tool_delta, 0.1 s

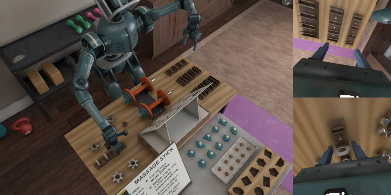R -221 1182 525, -2 100 1, 67 2 -74, 58. L 270 967 1184, 0 100 0, -67 0 74, 80. Base. Camera 1216, -2 79 61, 100 3 0

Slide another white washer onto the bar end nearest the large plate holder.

R502500508500500500500 L500500500 B500500500
